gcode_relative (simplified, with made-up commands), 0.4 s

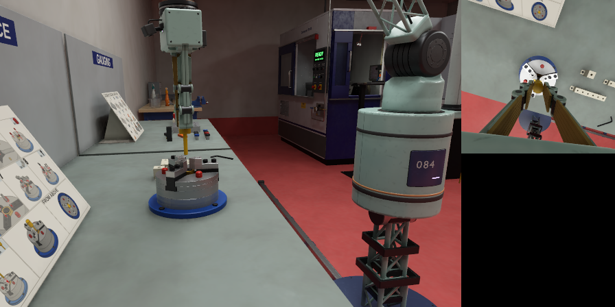R 194 -751 225, 0 0 -100, -98 -17 0, 29. Camera 977 -755 307, -96 15 -22, 15 99 -1

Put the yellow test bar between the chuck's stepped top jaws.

G91 G1 X0.1 Y-0.1 Z-5.6 A0.0 B0.0 C0.0 S19.6
